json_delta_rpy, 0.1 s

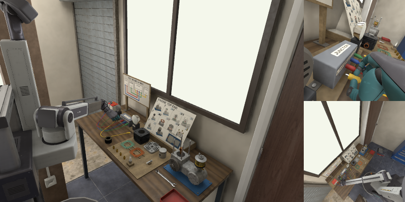R 587 483 800, 44 -5 -90, 23 -96 17, 0, tips 18 37 103, 19 60 105, 7 32 70, -8 28 64, -17 31 57. Base. Camera 34 -1052 1729, 47 79 -40, 87 -50 4

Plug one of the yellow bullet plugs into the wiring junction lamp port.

{"arm": {"position": {"x": 2.3, "y": 2.1, "z": -2.2}, "rotation": {"roll": 1.4, "pitch": -0.1, "yaw": -1.0}, "grip": 0.01}}
